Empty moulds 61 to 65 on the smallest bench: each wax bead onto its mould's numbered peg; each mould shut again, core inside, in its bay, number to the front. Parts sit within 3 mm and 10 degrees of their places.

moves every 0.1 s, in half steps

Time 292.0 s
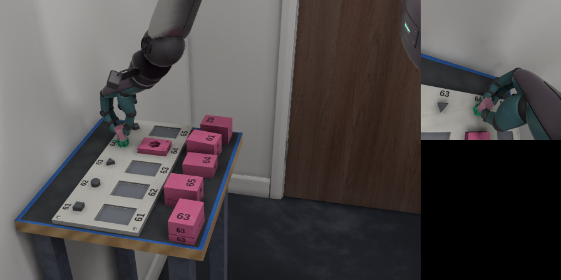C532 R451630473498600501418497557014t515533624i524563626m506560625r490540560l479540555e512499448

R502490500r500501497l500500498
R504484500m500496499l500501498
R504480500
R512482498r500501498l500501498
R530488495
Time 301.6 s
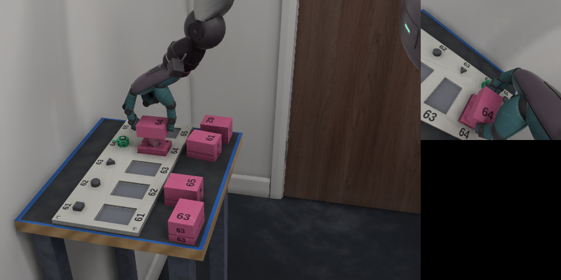C532 R468627470500600500402500522056t514509624i523579626m507579625r490542556l478542551e525492470

R502510498
R502510500
R502512500
R502512500
R502510500
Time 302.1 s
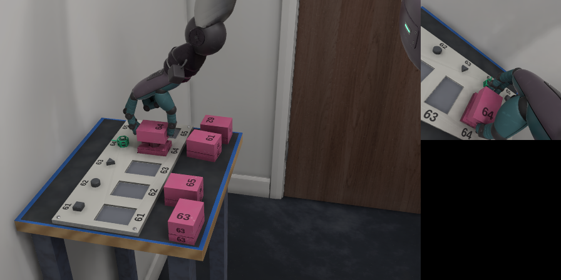C532 R468629470500600500403500522056t514509624i523579626m507579625r490542556l478542551e524494470

R502510500
R502510500
R502512500
R502512500
R502510500
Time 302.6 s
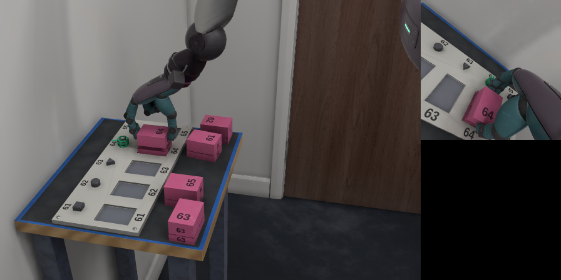C532 R468632470500600500403500522056t514509624i523579626m507579625r490542556l478542551e523497471

R502510500
R502508498
hold
hold
R504500498t501508500i500496499m500496499r500501500
R506500498t500503500i500499500m500499500
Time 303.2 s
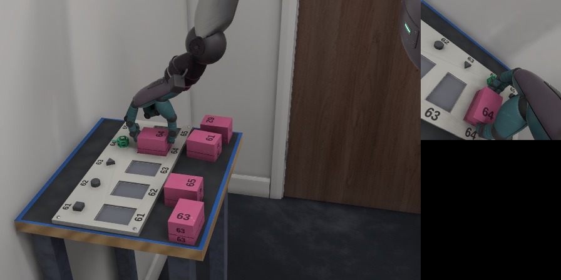C532 R468634470499600500403499522056t514508624i523580625m507580625r490543556l478542551e523498471

Rt500499500i500501500m500501500r500499500
R506498500r500499500
R504490500t500497500i500502500m500502500
R504478500t500494500i500507500m500507500r500500501l500500501
R502464500t500496500i500508500m500507500r500500503l500498504
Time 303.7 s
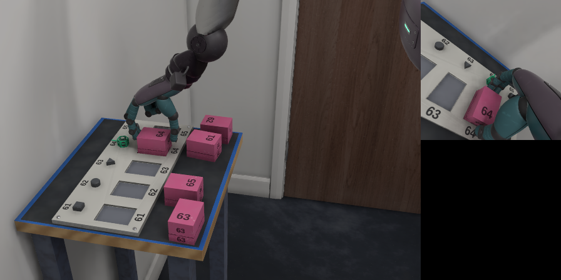C532 R469632470500600500403500522068t514504624i524586626m507586625r490542557l478542551e523497471

R504458500t501500500i500505500r500499503l500499503
R514466498500502500500i500501500m500501500r500499507l500499504
R530480497500504500500i500499500r500499505l500500503
R560492495500508500500r500500504l501498504e514482510
R586496494500512500500r500500502
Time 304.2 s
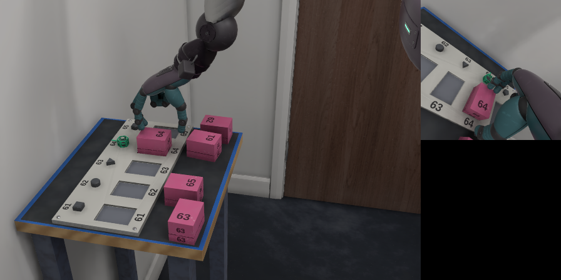C532 R475627469500600500403500525069t515505624i524589625m507589625r490541564l478539558e526491471

R606498492500516500500r500500502l501499503
R610500492500516500500
R590504494500512498500
R564506495500508498500
R536506497
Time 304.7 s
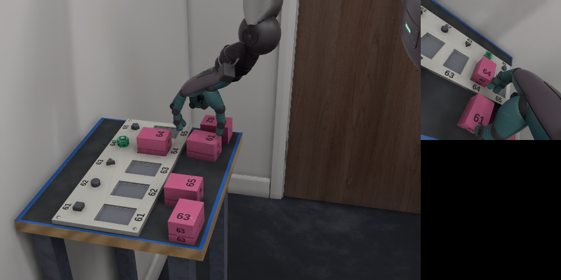C532 R494627468500600500406500534069t515505624i524588626m507589625r490540566l479539560e529489474

hold
R506500500500502500500
hold
hold
hold
R502508498
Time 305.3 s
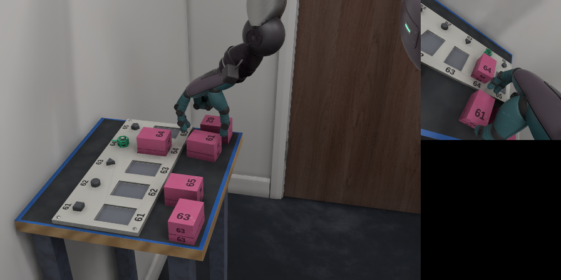C532 R495627468500600500406500535069t515505624i524588626m507589625r490540566l479539560e529489474

R502520498
R502538498
R500548500
R502548500
R502540500
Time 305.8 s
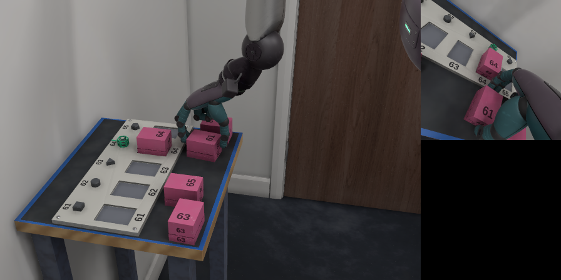C532 R495635467500600500406500535069t515505624i524588626m507589625r490540566l479539560e527497475

R502528498
R502518500t500505500i500496500m500495500
R500508500
R498502502t500505500i500495500m500495500
Rt500505500i500495500m500495500
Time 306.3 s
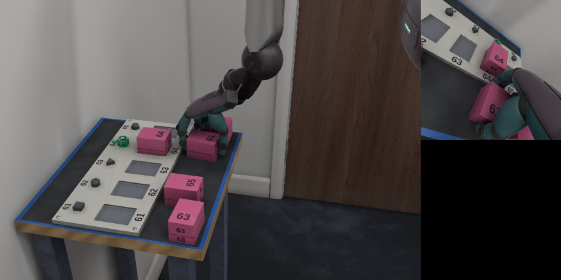C532 R495639467500600500406500535061t515509624i524584626m507584625r490540566l479539560e526501476

Rt499500500i500495500m500495500
Rt500501500i500500499m500499500
Rt500507500i500499500m500498499r500500499l500500499
Rt501514500i500497500m500497499r500500497l500500497
Rt501515499i500494500m499495499l501500497
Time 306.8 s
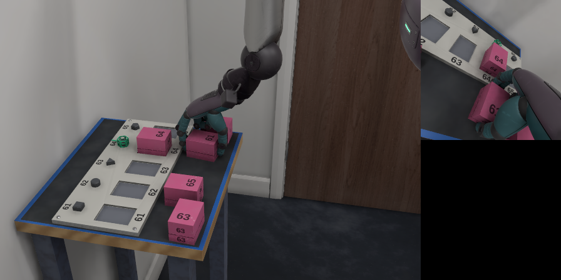C532 R495639468500600500406500535057t515510625i524583625m507583625r490540564l479539558e526501476

Rm499494499r500500497
Rt500513499i499492500m500492499r500500497l501501497
R502494498
R502484498r500500497l500500498
R496464492500498500500r499500497l500500498
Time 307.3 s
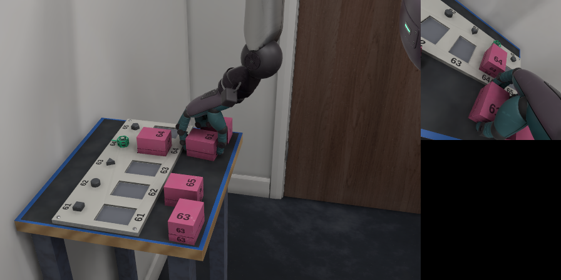C532 R494638467500600500406500535056t515511625i523582626m507582625r491540560l479540554e526500475

R484440478
R469428455498496502500
R449430431496494502500r500501498l500501498e487436446
R438448411496494502500e475454434
R428468399496492500500
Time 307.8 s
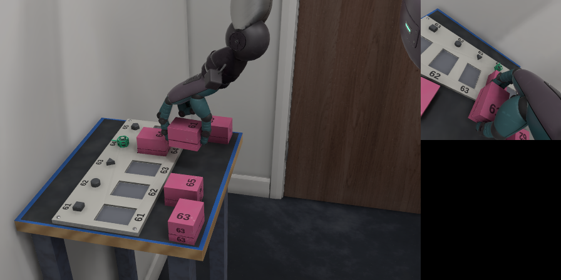C532 R485625455499600498405500532056t515511625i523581626m507582625r490541557l478541551e524488467

R424484393494492500500r500502499l500501499
R422492393494492502500
R424502393494492502500
R424516393496492502500
R424532397496492502500
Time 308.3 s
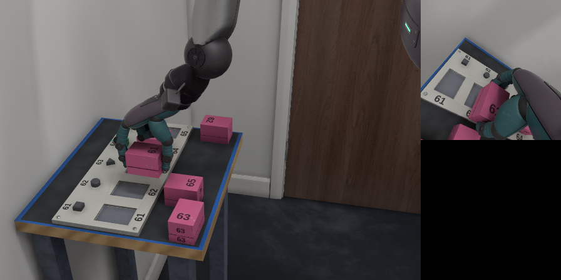C532 R468626432499600494403501526056t515511625i523581626m507582625r490543556l478542551e515489448

R428548401496492502500
R440550417496494502500
R457542437496494502500
R475526464
R490512484
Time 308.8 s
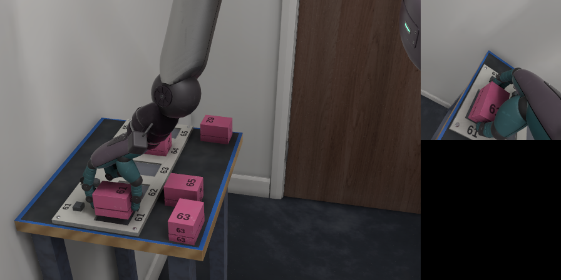C532 R457635417499600492402501522056t515511625i523581626m507582625r490543556l478542551e509500435

R496502496500500502500
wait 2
R502498502
hold
R502502502
R502506504500502500500
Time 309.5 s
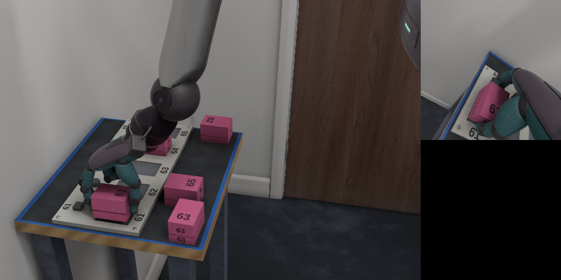C532 R456635417498600492402500522056t515511625i523581626m507582625r490543556l478542551e509501435

R500508504
R502508504
R502506504
R504504506
R504502504504500500500
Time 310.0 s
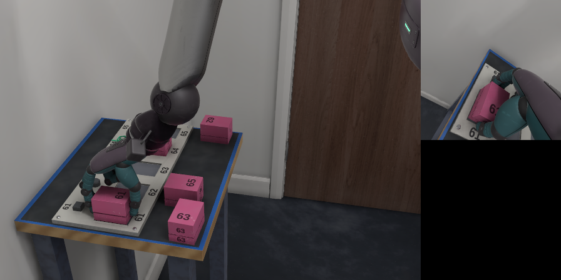C532 R456637417498600492403500523056t515511625i523581626m507582625r490543556l478542551e508503435

R502500500508500498500
R502500498512500498500
R502500496514500496500
R502500498510500498500
hold
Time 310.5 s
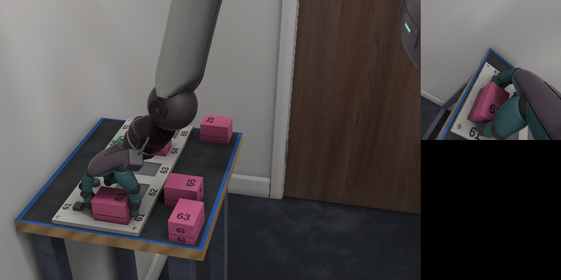C532 R456638417500600500403500523056t515511625i523581626m507582625r490543556l478542551e508502426

hold
hold
R504500500t501507500i500497500m500497500
R506500500t499500500i500500501m499500500
Rt500498500i500502500m500502500
R504496500t500496500i500504500m500504500
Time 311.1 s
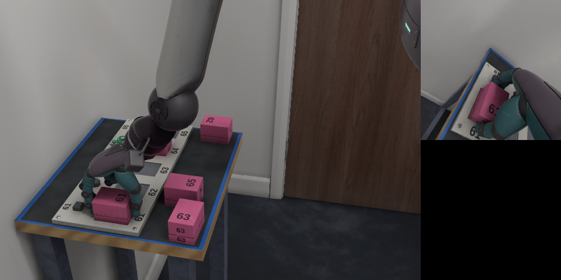C532 R457638417500600500403499523059t515509625i524583626m506583626r490543556l478542551e508502425

R502488500t500495500i500506499m500507500r500499502l500499501
R500476500i500506500m500507500r500497503l501498505
R500470500i500503500m500503500r500498506l500499504e506474502
R500472500500498500500t500504500i500496500m500495500r500499508l501499507
R500484502t500504500i500497500m500495500
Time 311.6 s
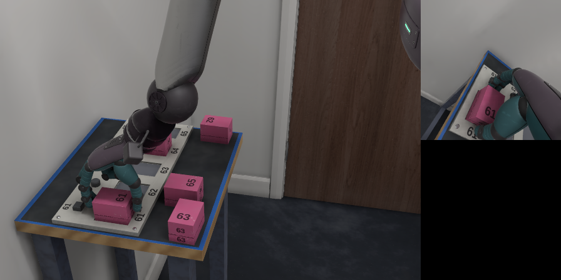C532 R457634417500600500403500523068t515505625i524588626m506588626r490540562l478540556e509498425

R500494502i500497500m500495500r500500504
Rt500499500i500497500m500495500
Rm500495500
Ri500497500m500495500
Rt500499500i500496500m500500499
Ri500496500
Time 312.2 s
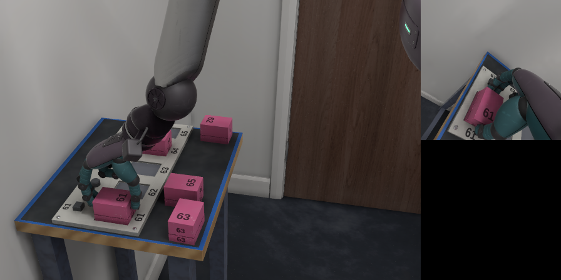C532 R456633417500600500402500522061t515506625i524581626m506582625r490540566l479539559e509498426

Rt500499500i500496500m500501500
Rt500503500i500499499m500498500
Rt500508500i500497499m500495500r500500498l500500499
Rt501512500i500495499m500493499r500500497l500500497
Rr500500497
Rt501511500i499493500m500493499r500500497l501500497
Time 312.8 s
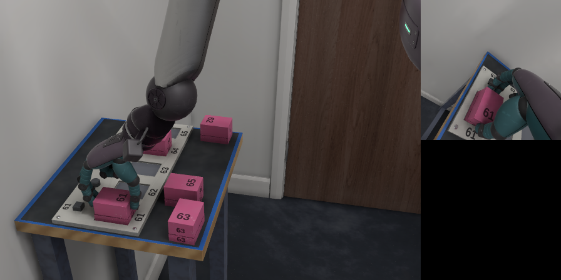C532 R456633417500600500402500522057t515508625i524580625m507580625r490540563l479539557e509498426

Rt500511499r500500497
Rr500500497l501501498
Rr500500497l500500498
hold
Rr500501497l500500498
hold
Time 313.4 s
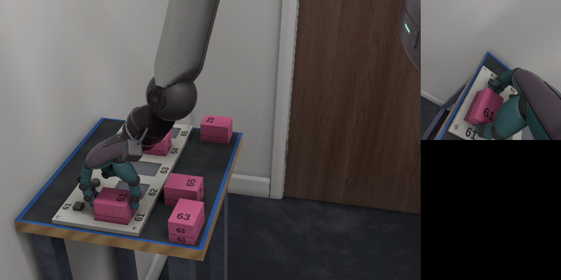C532 R456633417500600500402500522056t515508624i523579625m507579625r491540558l479540553e509498426

R502490500
R502478500r499501499l500501499
R502458500
R502442502
R504432504r500502499l500501499
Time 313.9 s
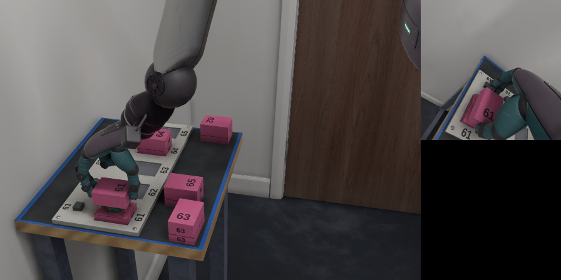C532 R456626417500600500402500522056t515508624i523579626m507579625r490541557l478541551e510493425

R510432508
R528446523
R551462539
R577480559
R597492574
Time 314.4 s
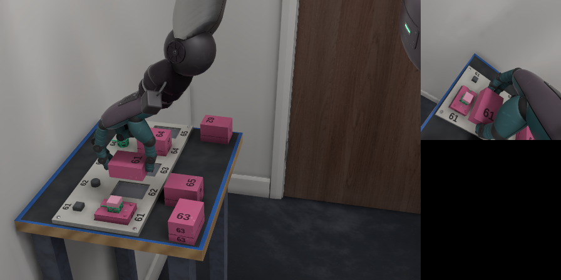C532 R465617424500600500402500522056t515508624i523579626m507579625r490543556l478542551e515482431

R609508582
R611520582
R601536574e514532602
R587550562e508550590
R563562543e499566568
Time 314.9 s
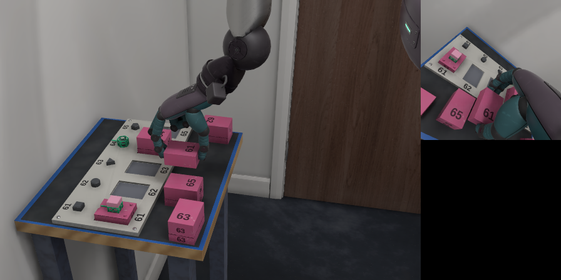C532 R487624440500600500402500522056t515508624i523579626m507579625r490543556l478542551e518485452

R540568527e491572544
R520568512
R508560506
R504546502
R502530500
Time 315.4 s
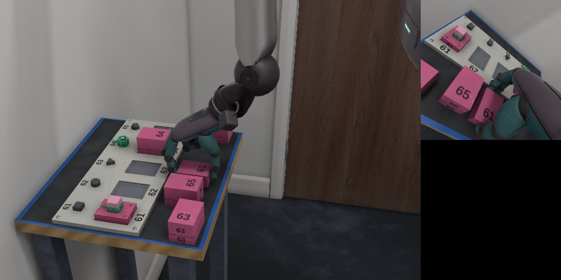C532 R490637442500600500402500522056t515508624i523579626m507579625r490543556l478542551e516499458

hold
hold
R502500500
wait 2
Rt501506500i500497500m500497500
R504498500t500501500i500500501m500499500
Rt500498500i500502500m500502500
